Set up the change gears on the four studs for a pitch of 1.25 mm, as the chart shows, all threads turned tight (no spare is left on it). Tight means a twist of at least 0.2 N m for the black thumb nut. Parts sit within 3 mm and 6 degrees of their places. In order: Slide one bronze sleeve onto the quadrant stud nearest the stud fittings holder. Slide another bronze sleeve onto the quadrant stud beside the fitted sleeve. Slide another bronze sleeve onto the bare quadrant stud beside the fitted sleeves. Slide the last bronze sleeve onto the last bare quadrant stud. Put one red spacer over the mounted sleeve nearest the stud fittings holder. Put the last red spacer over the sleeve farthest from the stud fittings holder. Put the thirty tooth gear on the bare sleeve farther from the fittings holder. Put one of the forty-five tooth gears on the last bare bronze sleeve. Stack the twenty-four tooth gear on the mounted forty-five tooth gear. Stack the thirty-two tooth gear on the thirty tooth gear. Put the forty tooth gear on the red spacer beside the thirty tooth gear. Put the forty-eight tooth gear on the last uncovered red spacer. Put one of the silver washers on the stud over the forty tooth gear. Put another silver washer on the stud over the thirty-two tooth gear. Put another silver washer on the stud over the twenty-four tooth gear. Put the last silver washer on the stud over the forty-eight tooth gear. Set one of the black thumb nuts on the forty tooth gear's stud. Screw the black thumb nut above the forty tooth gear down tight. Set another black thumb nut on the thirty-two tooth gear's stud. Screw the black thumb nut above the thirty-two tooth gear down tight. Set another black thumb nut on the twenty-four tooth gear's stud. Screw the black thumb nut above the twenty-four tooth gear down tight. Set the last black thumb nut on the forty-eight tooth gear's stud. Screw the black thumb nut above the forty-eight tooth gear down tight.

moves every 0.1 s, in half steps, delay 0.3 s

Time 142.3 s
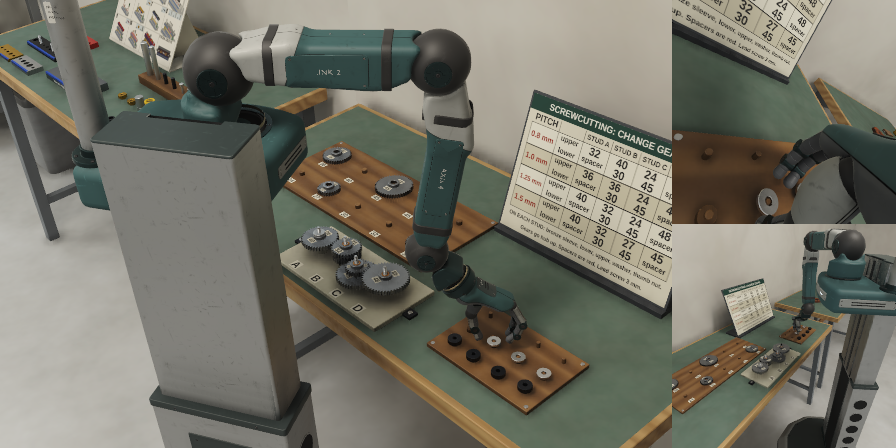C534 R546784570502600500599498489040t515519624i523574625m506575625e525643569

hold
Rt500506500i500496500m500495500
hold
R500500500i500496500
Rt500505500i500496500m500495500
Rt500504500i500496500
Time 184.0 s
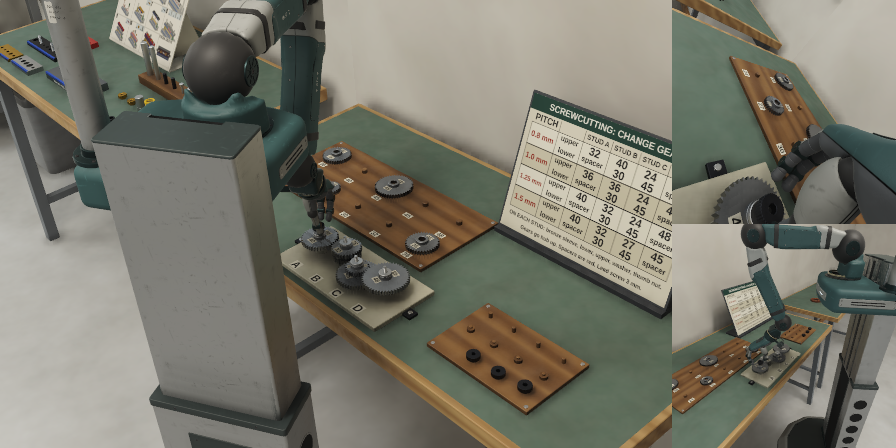C534 R464773659501600501532499595040t507515624i524570625m506570625e467637659

R543500472502518501500t498499500
R559502476499524502500
R560502474497524501500m498491498
R547500510498512499500i498493499m499494498
R525500553500500500500i499492499m500499499
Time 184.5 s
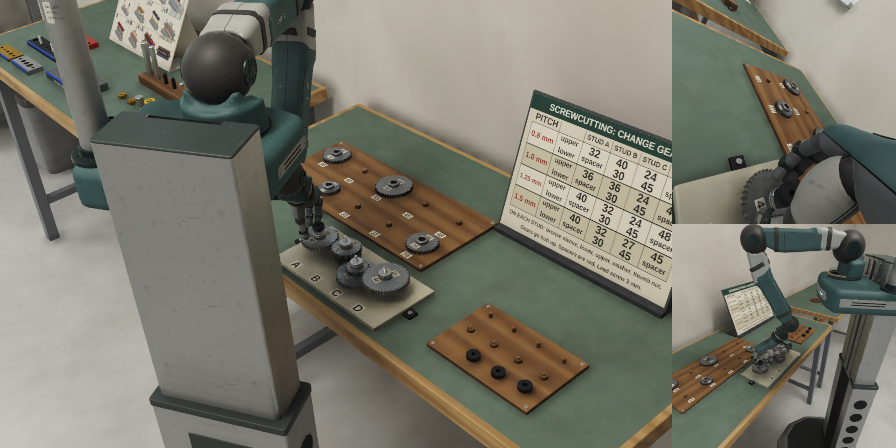C534 R461772653501600503532497595034t517525624i524570625m508578627e467641659

R492500552500490500500i500498500m500501500
R462500526500484500500
R453500519500482500500i500501500
R452500516500484500500t509504500
R455500487502488501500t511510500
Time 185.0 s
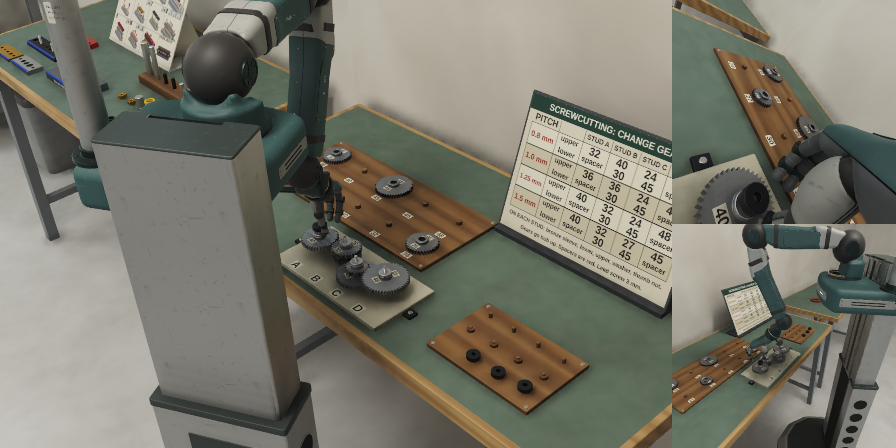C534 R469773658501600502538498592032t513523624i524569625m506569625e472638657

R464500451t507511499
R503500450502506501500t501503500
R544500470500518500500t498499500
R559502476499524502500
R559502476499522502500m499490498
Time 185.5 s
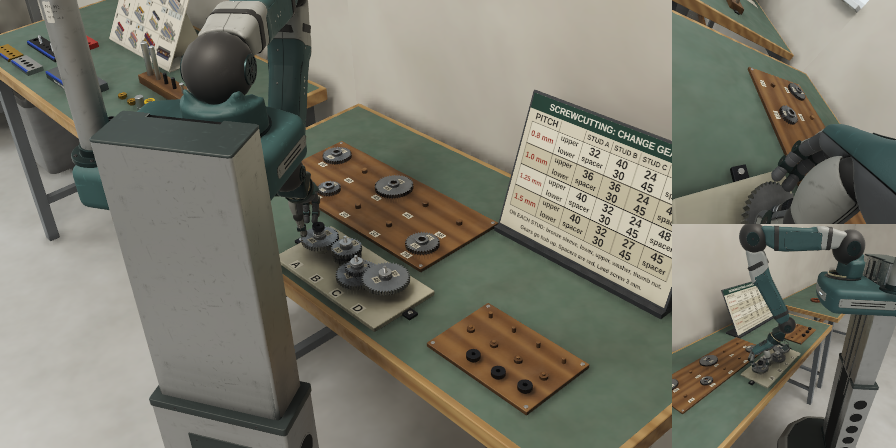C534 R457773656501600502526498596031t517524624i524570625m506570625e462640660

R546500512498512499500m500494499
R527500554500500500500i498492499m500499500
R492500552500490500500i500498500
R462500526498484499500
R454498517500484500500
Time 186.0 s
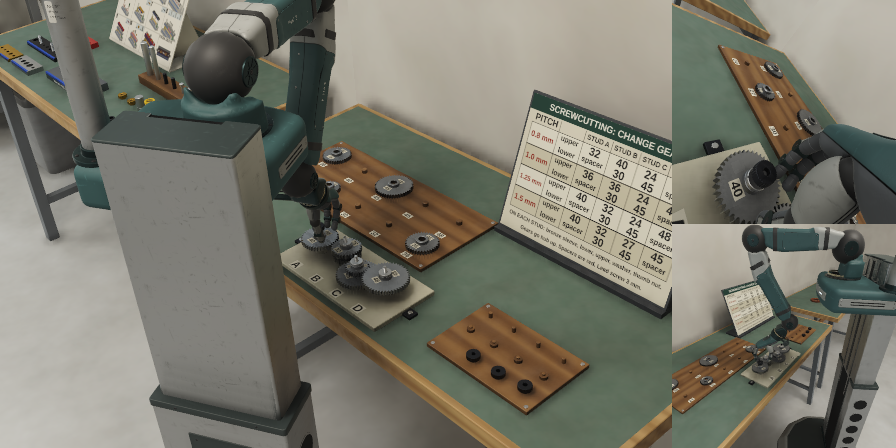C534 R469773652501600502541498591033t516523624i524572625m506570625e474640656

R452498516502484501500t509505500
R455500487502488501500t510510500
R465502449500494500500t506510499
R504500451500506500500t501503500
R543500472500518500500t498500500
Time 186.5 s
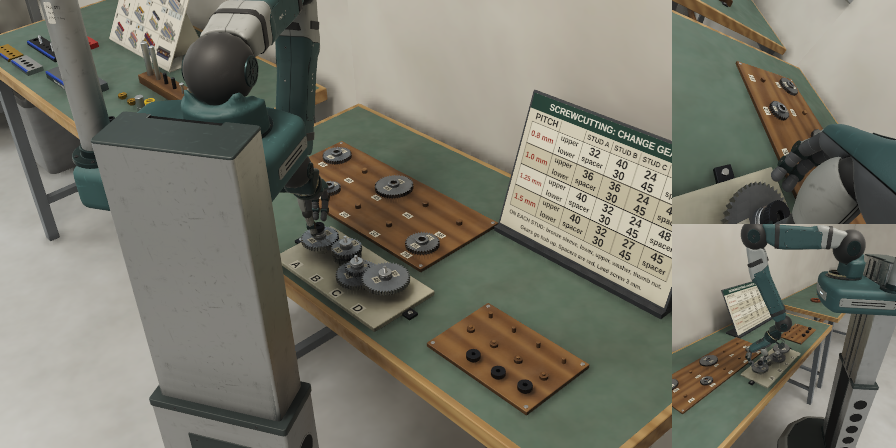C534 R461773660501600502529498596039t513516625i524570625m506570625e465637659

R559502476500524500500t498498500
R559502476500524500500m499490498
R546500512t499499500i498493499
R525500553498500499500i498492499m500499500
R492500552498490499500i499498500m500501500
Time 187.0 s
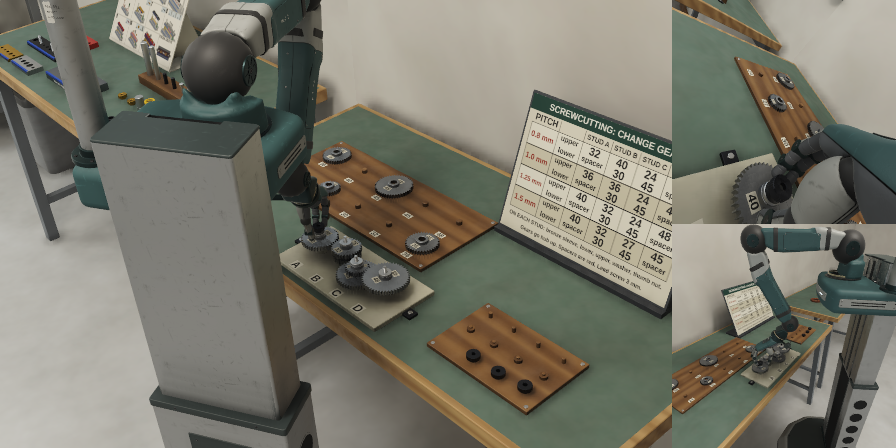C534 R464773652501600503536497593036t516524624i526577626m507574626e470641658

R462500526500484500500i500501500
R452500516500484500500i500501500
R452500516500484500500t510505500
R454500488502488501500t511509500
R464500451502494501500t507510499
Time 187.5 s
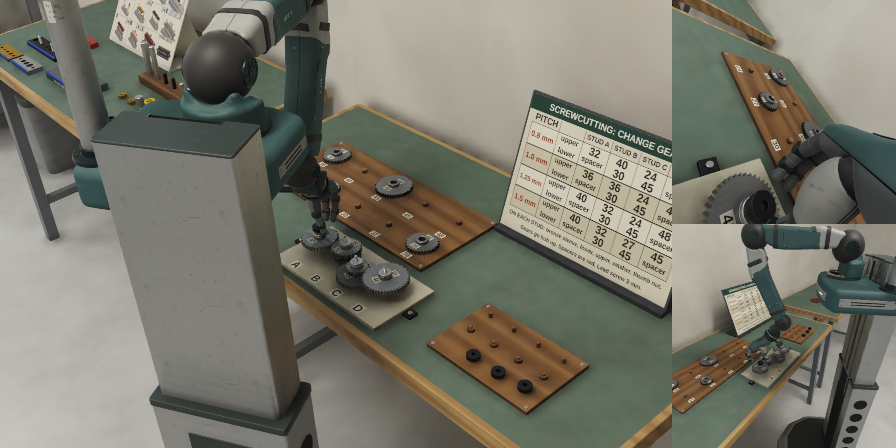C534 R466773659501600502535498594036t507519624i524569625m506570625e470638658

R504500451500506500500t501503500
R544500470500518500500t498500500
R559500476500524500500
R559502476499522502500m498490498
R546502512t499499500
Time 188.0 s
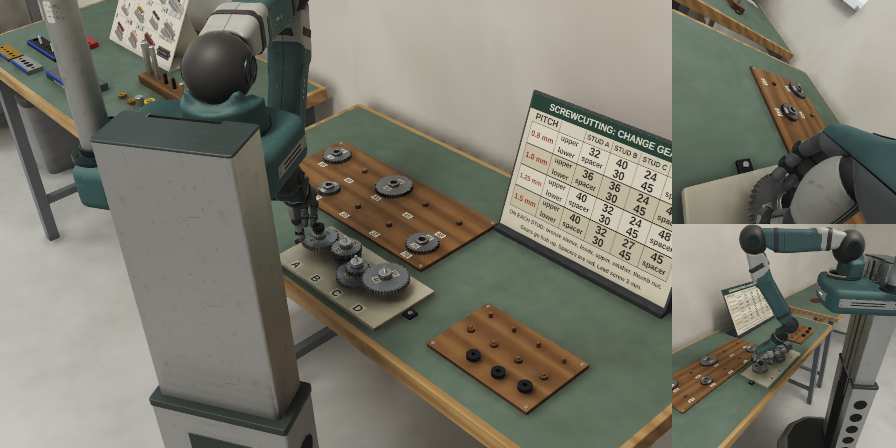C534 R458773654501600502528497596032t518525624i524570625m508574626e464641660

R525500553500500500500i499492499m500499500
R492498552500490500500i500498500
R462500526498484499500m500501500
R454500517500482500500i500501500m500501500
R453500519502484501500t510504501
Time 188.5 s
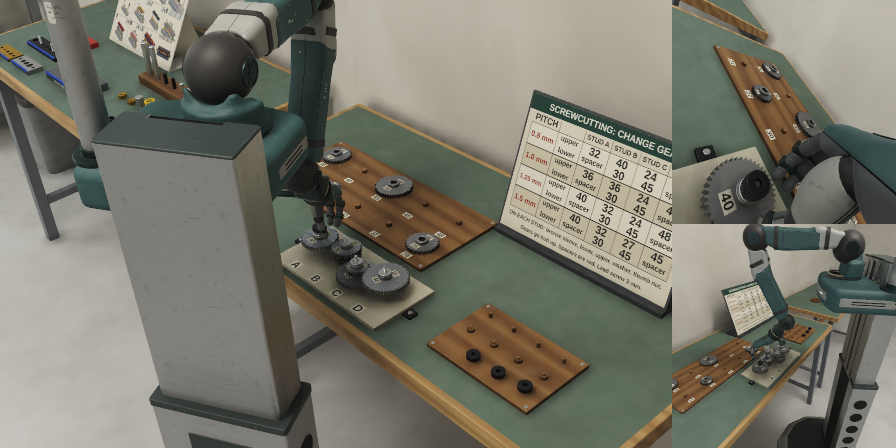C534 R470773656501600502540498592031t515524624i524570625m506569625e474639656

R467500504t512510500
R484500479t508511499
R513500469500506500500t501503499
R534500477500512500500t498499500
R526500488500510500500t497498500
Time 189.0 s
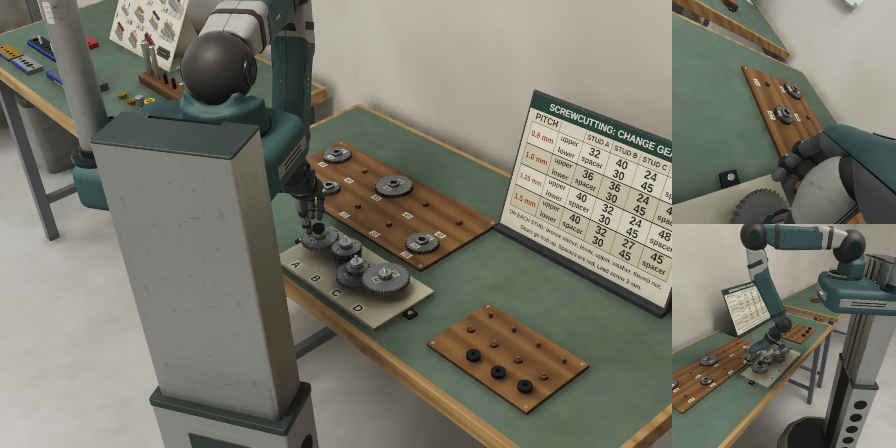C534 R460773661501600502528498596034t516521625i524570625m506570625e464638660

hold
hold
hold
R487500504500496500500
R470502505500490500500
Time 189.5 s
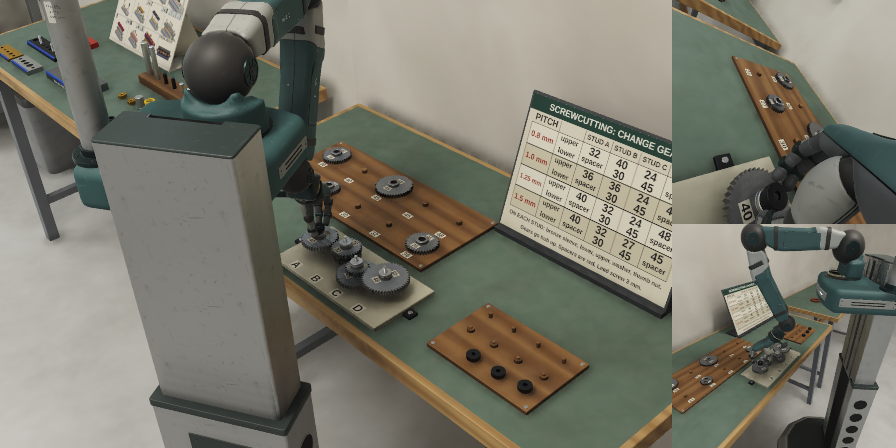C534 R464773656501600502534498594032t516523624i524570625m506570625e469640658

R462502492500488500500
R467500477500492500500
R503500477500504500500
R542500483500516500500
R561500477500524500500m499494499
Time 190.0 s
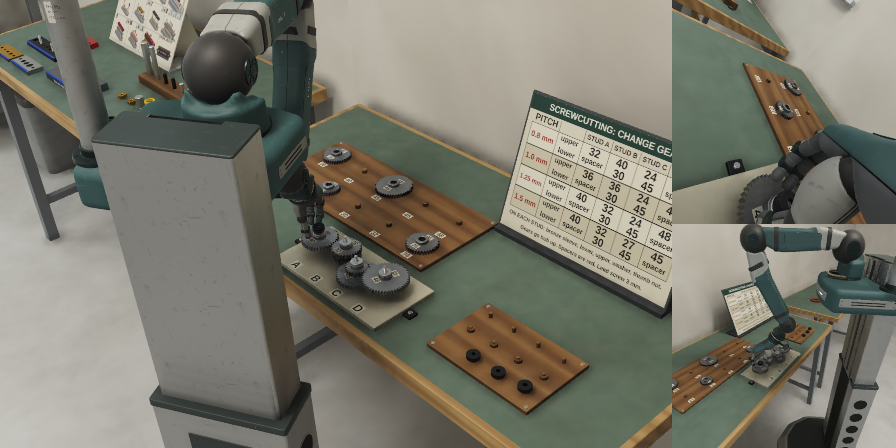C534 R459774656501600502528498596032t516523624i524570625m506570625e464640660

R562500475499524502500m498489498
R546500512
R527500554498500499500i499492499m500499500
R492500552499490497500i500498500m500502500
R462500526500484500500
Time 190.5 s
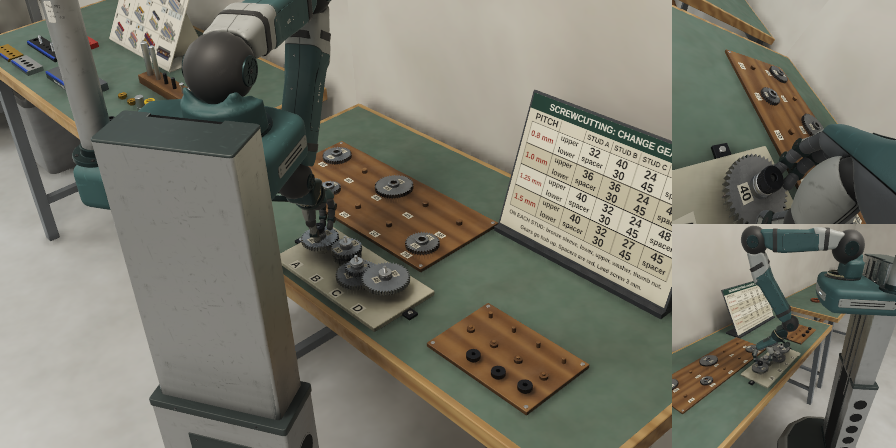C534 R467773651500600502540498592035t516523624i525577626m507570625e473642656

R454498517500484500500i500501500
R454498517502484501500t509504501
R454500488502488501500t510510500
R464502451500494500500t506510499
R504500451500506500500t500503500
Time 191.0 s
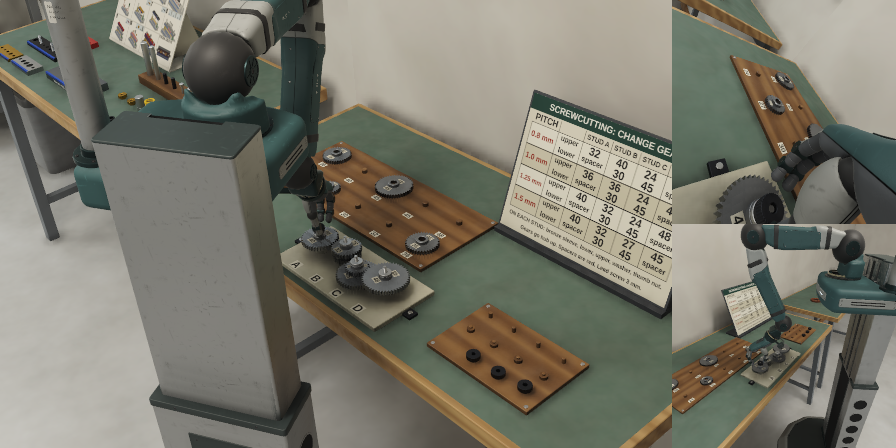C534 R464773659501600501532499595040t508515624i524570625m506570625e467638659

R544500470502518501500t498499500
R560500474500524500500
R559500476499522502500m499490498
R546500512i498492499
R525500553500500500500i498492499m500499500
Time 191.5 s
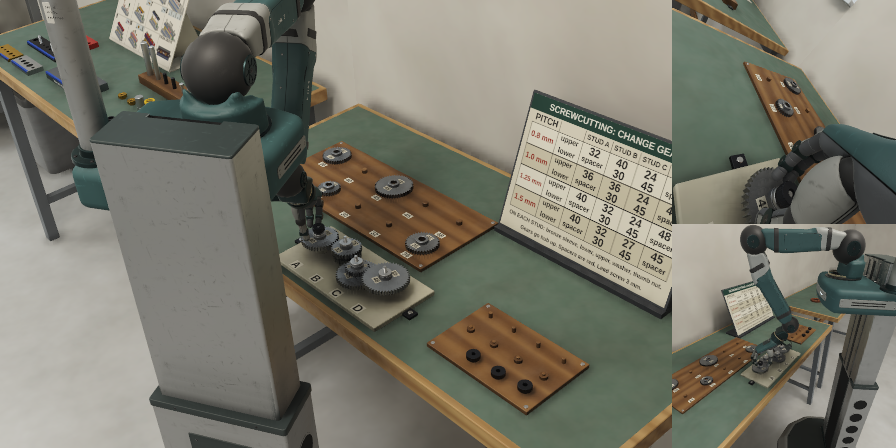C534 R461773653501600503532497595035t516525624i524571625m507579627e467642659

R492500552500490500500i500498500
R462500526500484500500
R453498519500482500500
R452498516500484500500t509504500i500501500
R455500487502488501500t513509500
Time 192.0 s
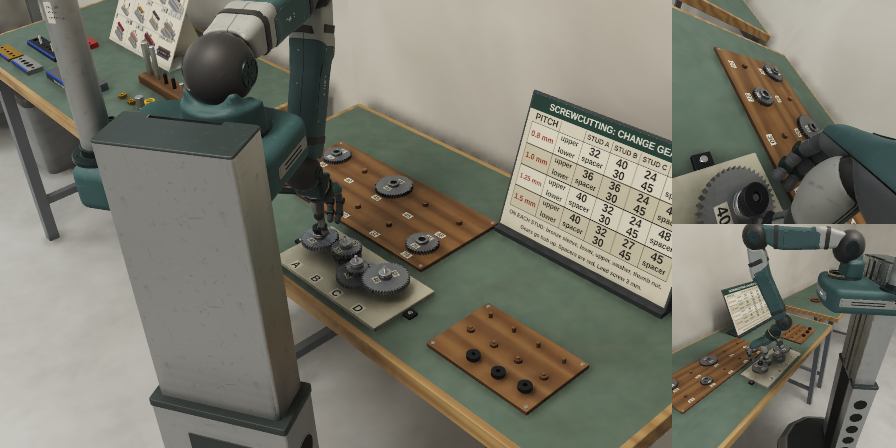C534 R469774658501600502538498592032t513522624i523569625m506570625e472638657

R464500451t509511499
R504500451500506500500t502503500
R544500470500518500500t498500500
R559502476500524500500
R562502475499524502500t498499500m498490498
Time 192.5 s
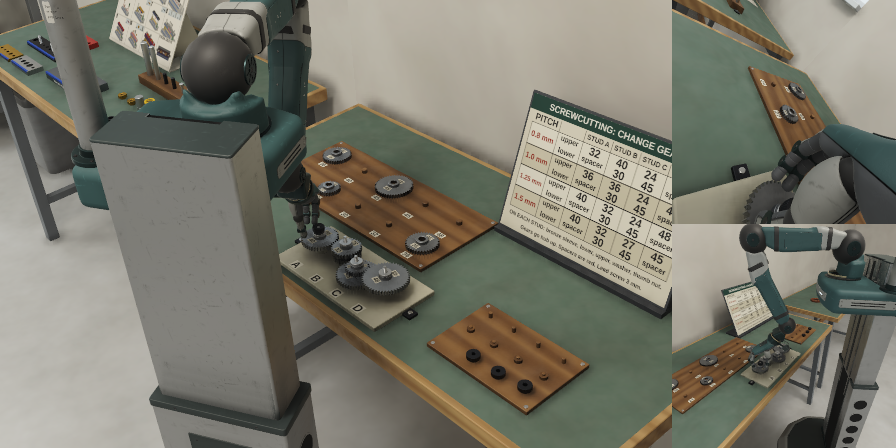C534 R457773656501600502526498596032t518524624i524570625m506570625e462641660

R549500509i498493499m499493498
R528498552500500500500i498491499m500499500
R492498552501490498500i499498500
R462500528498484499500
R453500519500482500500i500501500
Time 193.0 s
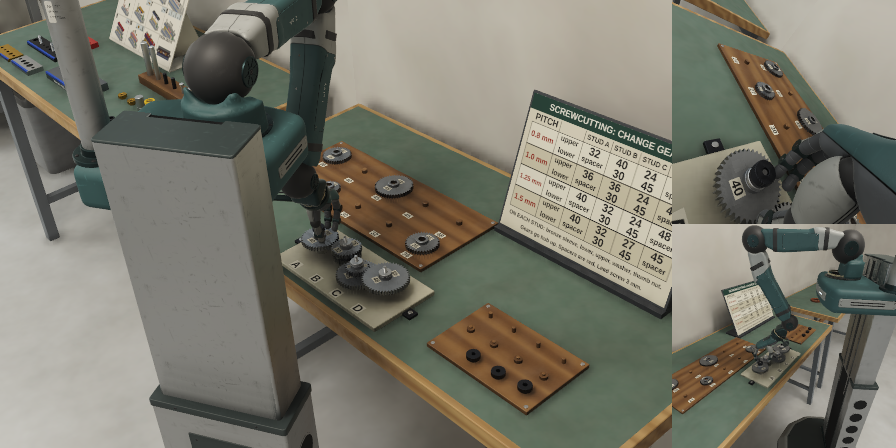C534 R469774652500600502541498591032t516524624i524572625m506569625e475641656

R454500517502484501500t511501501
R464500500t516507501
R479500483500498500500t514512500
R493500479t504505500
Rt499501500
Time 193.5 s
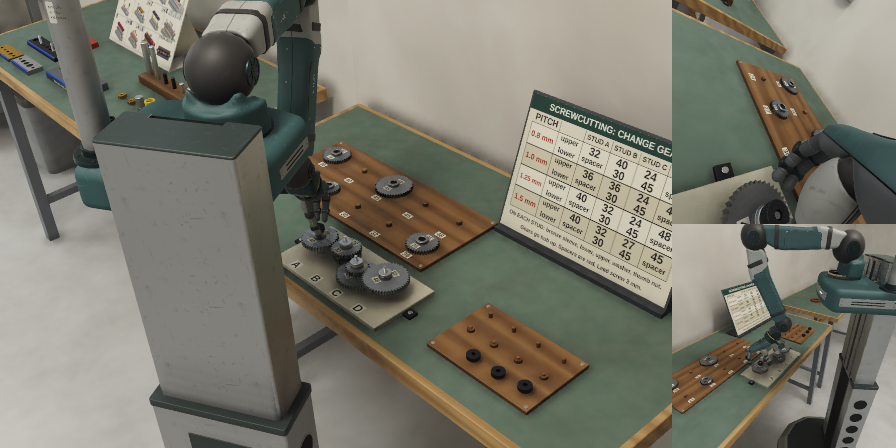C534 R462773660501600502529498596041t507514624i523570625m506570625e465638659

Rt496499500
R497500501500500500500
hold
hold
R521500490500508500500
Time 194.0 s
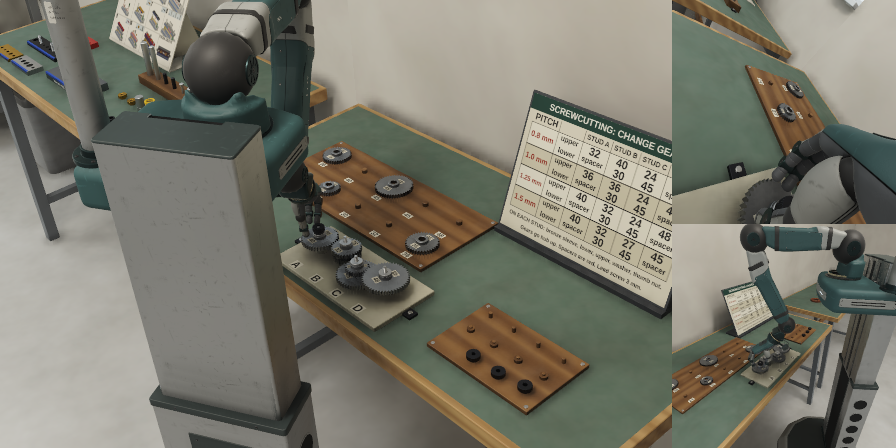C534 R459773657501600502528498596031t517524624i523570625m506570625e463640660

R536500487501512498500t500497500i500502500m500502500
R527500491497498492500
R508500497495480484500t500498500m500502500
R498500499496472480500
R496500500496472480500
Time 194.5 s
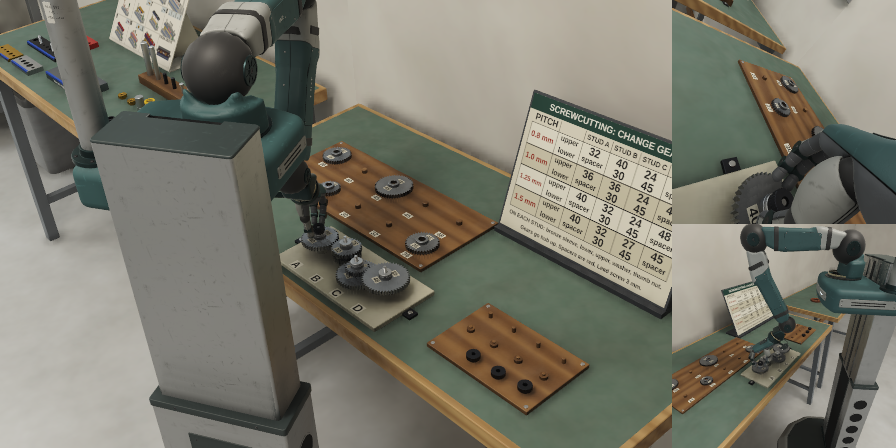C534 R462773656501600502532497595032t515523624i523570625m506570625e467640659

R496500500497470479500
R498500499499470479500
R496500498500470478500
R494500499500472478500
R495502497503472477500
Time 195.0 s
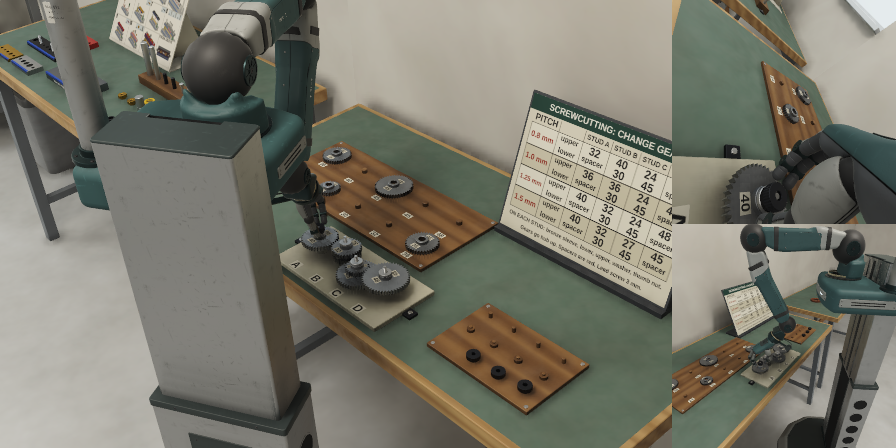C534 R464773656518598501508498600036t515521624i523572625m506572625e466640659

R496502498504472478500
R496502498504476478500
R497500496505478480500
R497500496504488488500
R500500500502496496500
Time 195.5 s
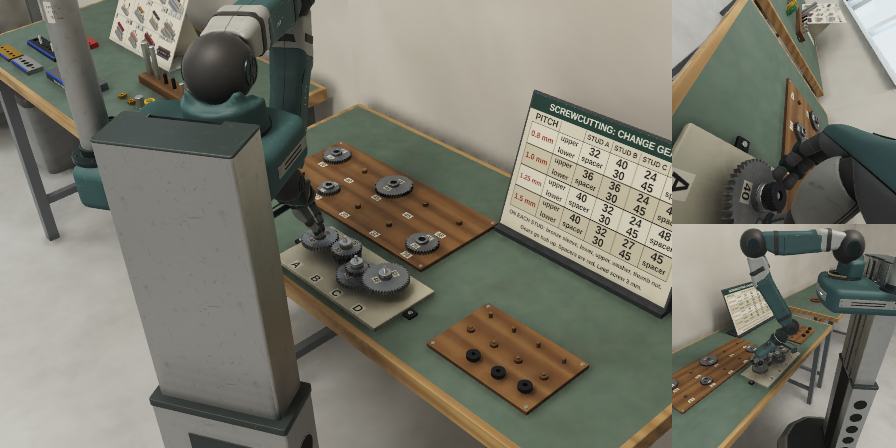C534 R463773655538592509481498598036t515521624i523572625m506572625e463644660

hold
Rt500506500i500496500m500495500
hold
Ri500496500m500495500
Rt500504500i500496500m500495500
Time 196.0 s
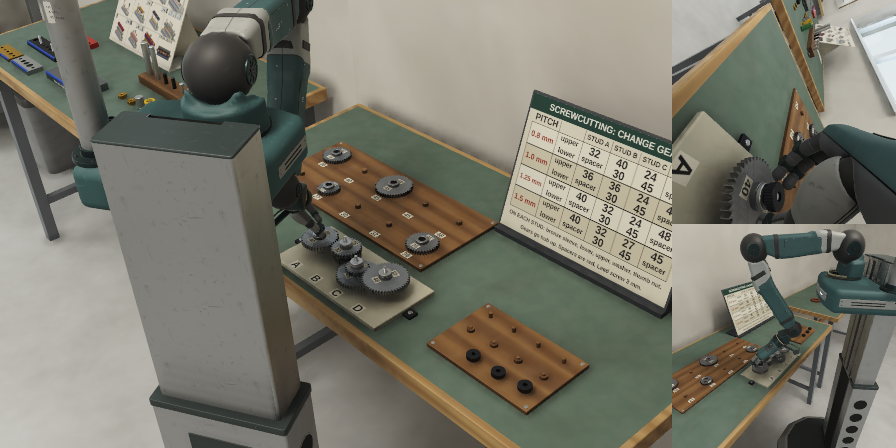C534 R463773655545588516471498596036t515521624i523572625m506572625e462647660

Rt500504500i500496500m500495500
Rt500504500i500496500m500495500
Rt500506498i500498499m500497498
Rt502521493i499491497m499491495
Rt504533485i498485494m499485492
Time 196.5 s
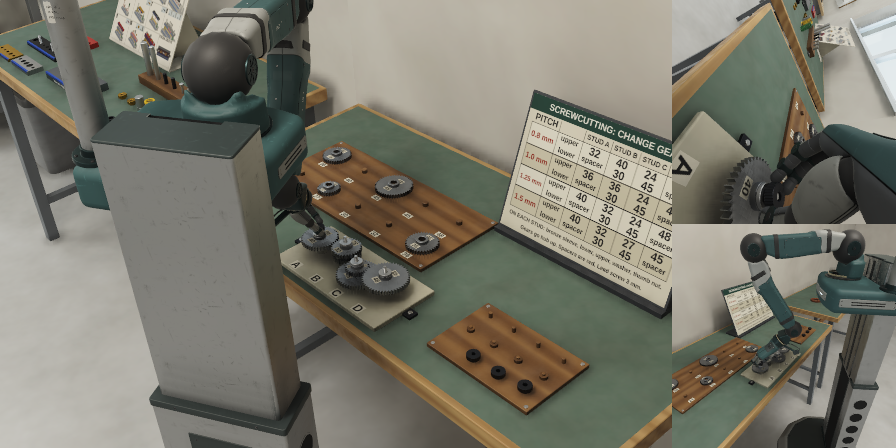C534 R463773655545588516471498596023t515528625i524566625m506565626e462647660

Rt505536483i498483494m499483492
Ri497482494m499483492
R499498502498508508500
R501498503496516516500i497483494
R505498503496520518500
R505498503496522518500
R504498502497522519500
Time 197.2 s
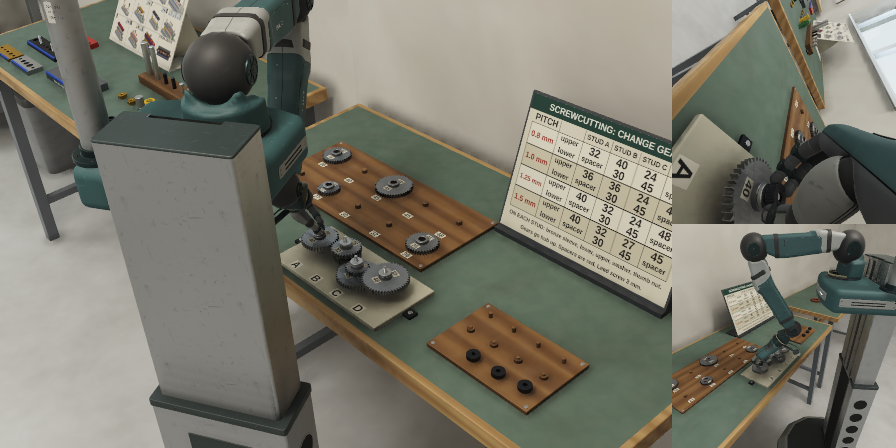C534 R463774655542590513475498597018t513531624i523564625m505563624e462647660

R504496502497524519500
R505496503499524520500
R504498502499526520500
R505496503499526520500t510534484i497483494m501484493
R505496503502526519500
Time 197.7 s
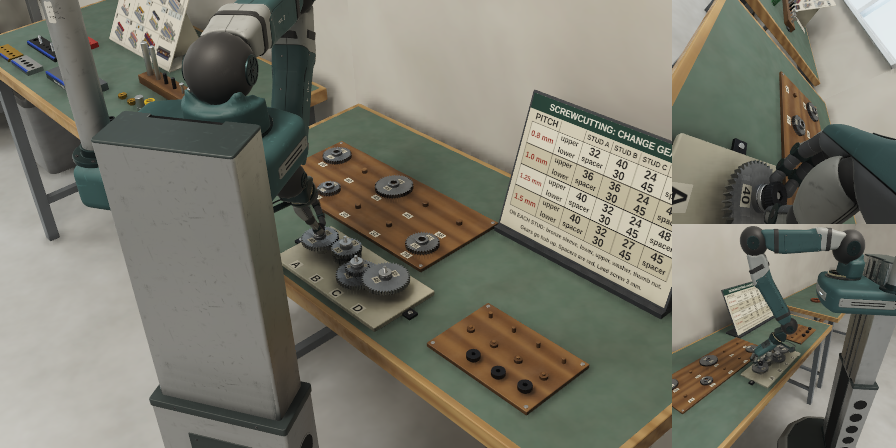C534 R463774655527596503495498600017t511531623i524564625m505563624e464642660

R505498503504528520500t513535484
R504498500504528520500
R504498500504528520500
R504498500505528518500t515535483
R505498498506530519500
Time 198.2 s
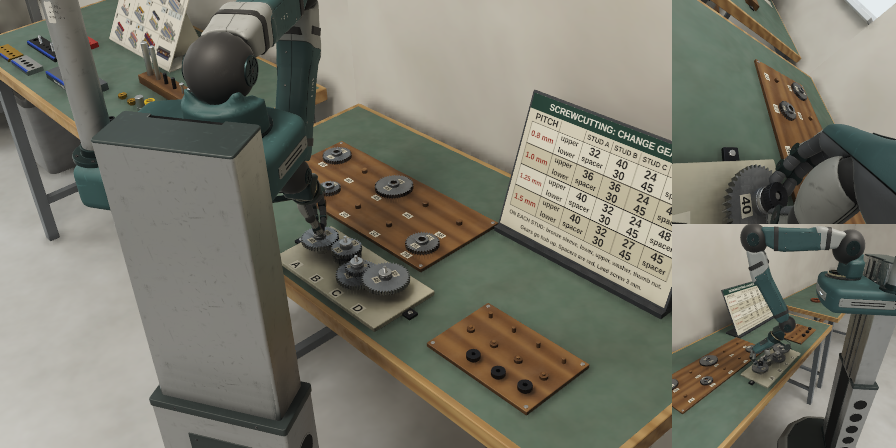C534 R463774656510600500520498598017t509531623i524562624m507563624e467640659

R505500498506530519500t516535483
R505500498509528518500
R504500497509528518500t517535483i497483493
R503500499510528516500
R503500499512528517500t518535483m498483493
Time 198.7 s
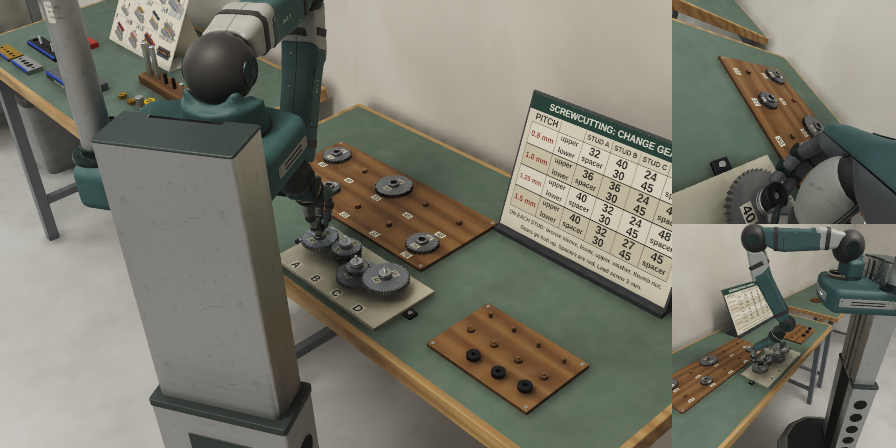C534 R464773656494600505545498589016t508532623i524563625m507563624e469640658

R505500498513526515500
R505500498513526515500
R505500498513524515500t518535482
R504502497513522513500
R502500501509514509500i496481492m499485493
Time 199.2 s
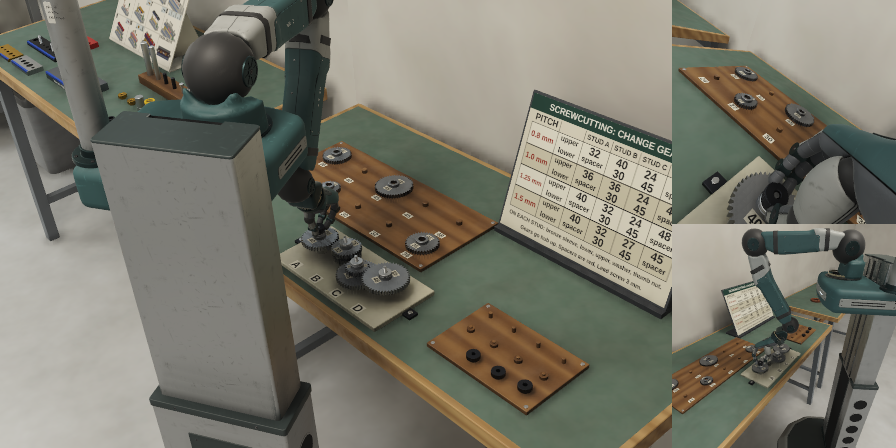C534 R464773655482597518565498576017t510532623i525563625m507564624e472644657

hold
R500500504502502501500
hold
Rt513526489i497484494m500489495
Rt505509498i499494499m500496499
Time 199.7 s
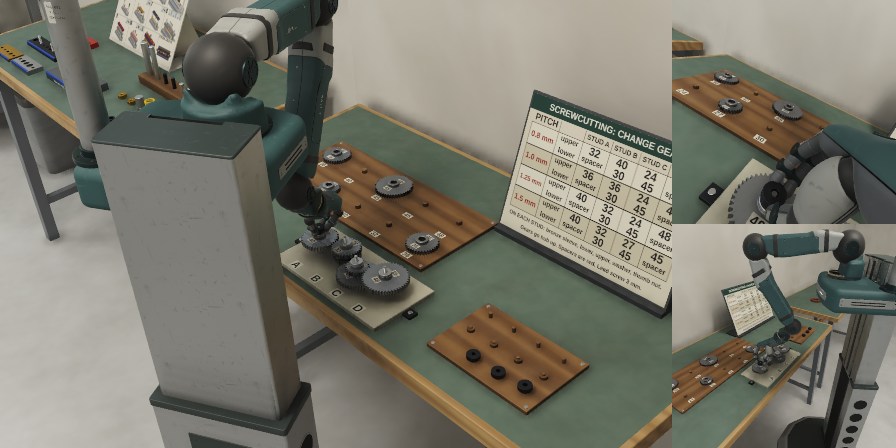C534 R464773655477593527574498567016t511533623i524565625m506562624e473648656

Rt500499500i500501500m500501500
Rt501497500i500503500m500503500
Rt502496500i500505500m500505500
Rt504490501i500510500m500510501
Rt505490501i500505500
Rt504493501m501505501
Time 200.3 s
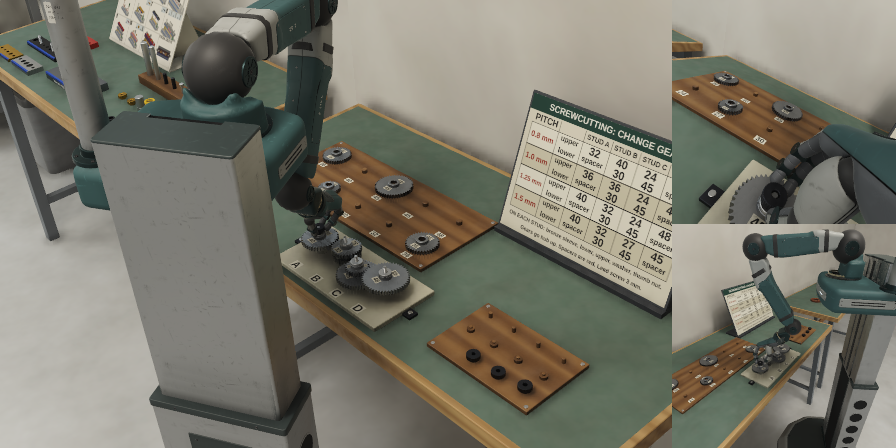C534 R464773655477593528574498567020t509530623i524566625m506563624e473648656

R500498500498498499500t502499500m501501500
R499492502496492496500i500499500
R499484502492484489500
R498478504487478485500
R499478502486474484500t500498500i500502500m500502500
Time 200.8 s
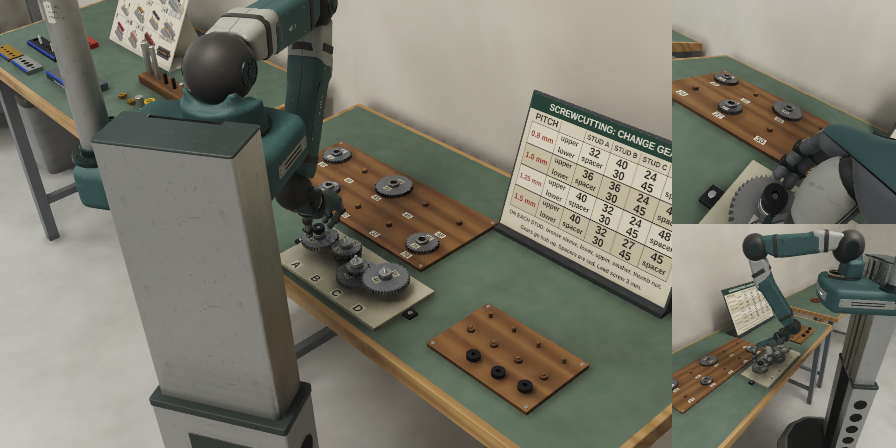C534 R464773655477593528574498567038t515520624i524573625m506573625e473647656

R507482490485476481500
R517490479486476479500
R523496471487476478500
R527498464488480479500
R542500447491500487500
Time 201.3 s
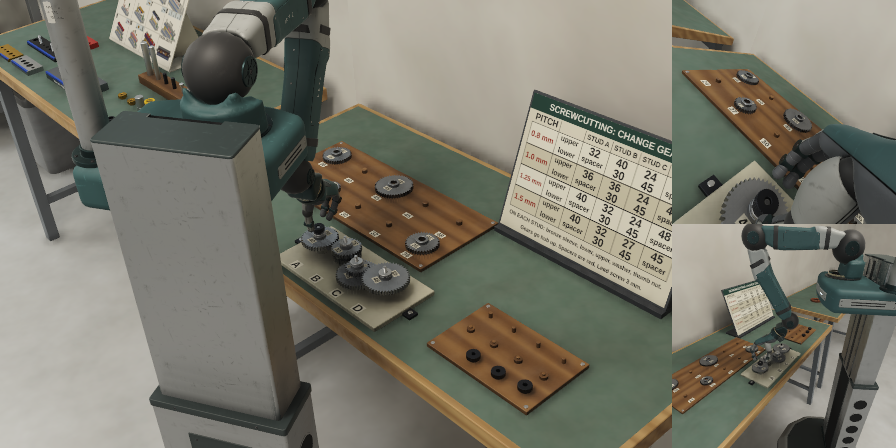C534 R465769654486598513559498581039t515520624i524574625m507574625e472638657

R555502429495520493500
R560502425497530496500
R560500425498534499500
R558500428500536500500
R557500430500538500500
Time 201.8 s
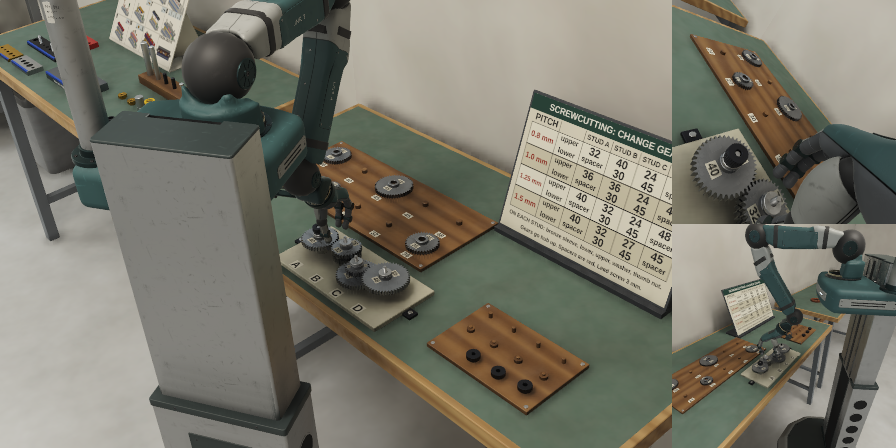C534 R475768641501600502554498584040t515519624i524574625m507574625e485639650

R555502429500538500500
R555502429498536499500
R554502431498536499500
R554502431500536500500
R558506428500538500500
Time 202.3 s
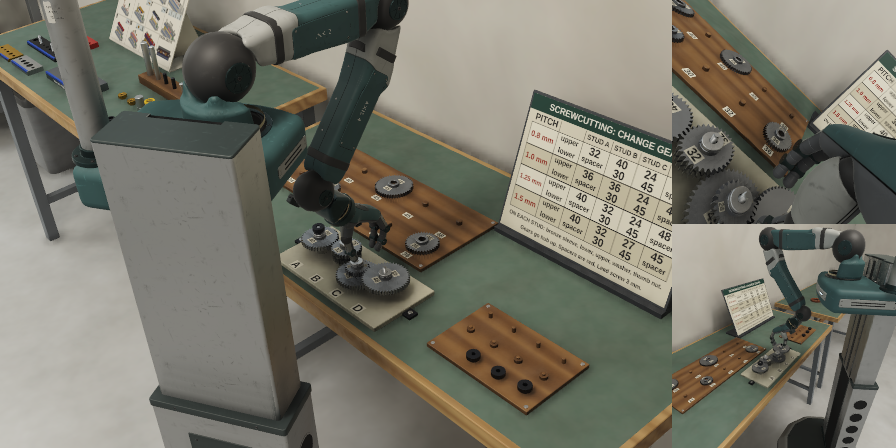C534 R490768622501600502579498561041t515519624i524574625m507574625e507642630

R560510425498536499500
R561512423498536499500
R562514419500536500500
R564514416498536499500
R566514412498534499500
